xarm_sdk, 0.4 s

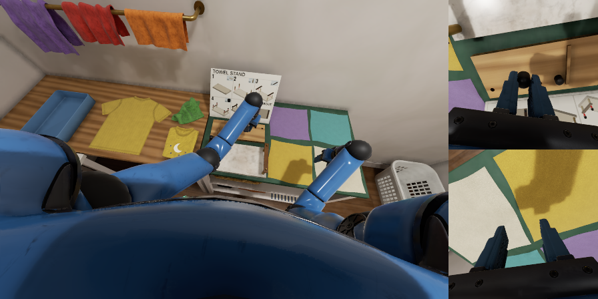R 426 -439 127, 19 -6 -98, 26 96 0, 50. L 583 -57 121, 8 -3 -100, 35 94 0, 19. Base. Head 8 64. Camera 92 8 824, 43 6 -90, 14 -99 0
right.set_servo_cartesian([426.3, -438.8, 127.3, -179.9, 11.6, 164.7])
right.set_gripper_position(448)
left.set_servo_cartesian([582.8, -57.2, 120.9, 179.9, 4.9, 159.5])
left.set_gripper_position(176)
base.move(0.0, 0.0, 0.0)
head.move(8.0, 64.1)

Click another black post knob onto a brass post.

right.set_servo_cartesian([426.1, -438.5, 127.5, -179.9, 11.6, 164.7])
left.set_servo_cartesian([549.7, -120.6, 122.0, 180.1, 4.9, 159.5])
left.set_gripper_position(0)
